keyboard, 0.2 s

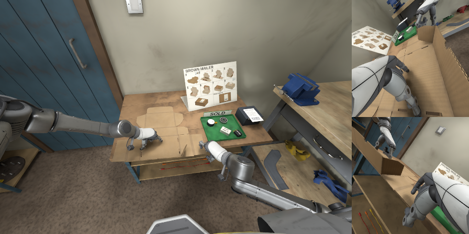R 155 660 367, -23 91 36, -49 -42 76, 26, tips 15 21 122, 17 80 123, 7 47 80, -11 44 71. L -139 659 415, 2 100 2, -87 3 -49, 74, tips 9 12 130, 16 -109 135, 7 -47 80, -11 -44 72. Base. Head -9 46. Camera 672, 0 72 70, 100 0 0

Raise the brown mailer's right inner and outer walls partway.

R> a6 f10 w17 L> x15
